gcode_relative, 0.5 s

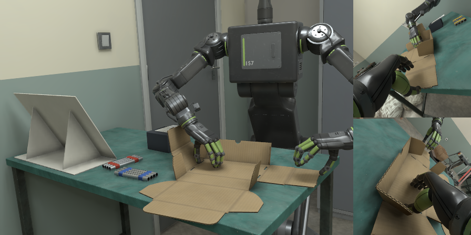R 494 -81 17, 0 1 -100, 11 99 1, 61, tips 16 8 125, 21 83 126, 4 84 125, -12 85 122, -27 87 109. L 501 245 37, 3 -45 -89, -24 86 -44, 60, tips 15 -9 124, 21 -84 125, 4 -85 126, -12 -85 121, -27 -83 111. Base. Camera 1549 375 399, -86 -46 -19, -46 88 -6

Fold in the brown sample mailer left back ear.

T1 G91 G1 X-0.6 Y3.5 Z-3.2 A0.0 B0.0 C0.0 S48.5
T1 M100 (thumb) -0.6 2.2 -0.6
T1 M100 (index) 0.2 0.9 -1.2
T2 G91 G1 X-0.3 Y-0.1 Z0.2 A0.0 B-0.1 C0.0 S60.5
